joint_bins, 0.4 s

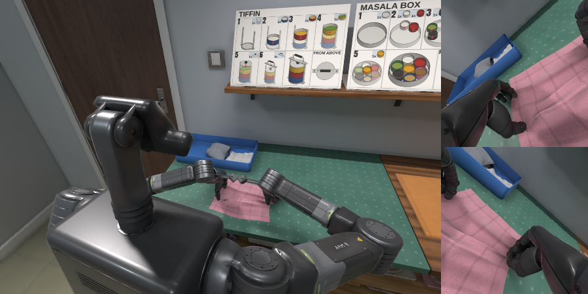R joints 73 44 -80 111 38 -73 66, 521 -141 797, 1 0 -100, 99 10 1, 0, tips 16 33 124, 23 45 124, 4 46 125, -13 47 122, -28 49 109. L joints 57 23 -62 110 21 -98 69, 499 62 798, 1 0 -100, -99 -10 -1, 59, tips 15 -9 124, 22 -81 126, 4 -85 125, -14 -85 122, -29 -84 111. Torso joints 219. Base. Camera -151 -273 1509, 75 37 -55, 40 -91 -7

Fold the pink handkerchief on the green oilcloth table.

128 128 128 128 128 128 128 1 128 128 128 128 128 128 128 128 128 128 128 128 128 128 128 128 127 128 129 128 127 128 177 128 129 128 128 126 128 128 128 128 129 127 128 130 126 128 128 128 128 128
